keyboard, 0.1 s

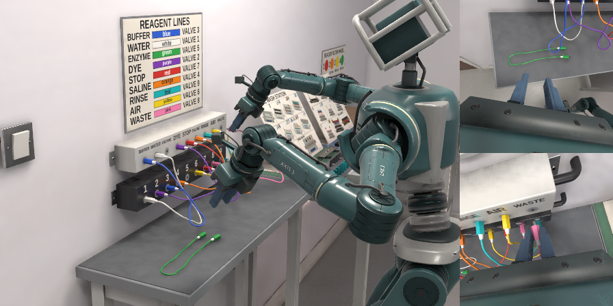R 20 437 1914, -50 83 24, 44 0 90, 14. L -17 475 1314, -40 81 43, 72 -1 69, 30. Base. Camera 1516, 0 26 96, 100 -1 0

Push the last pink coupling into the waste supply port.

R> a4 w2 x14
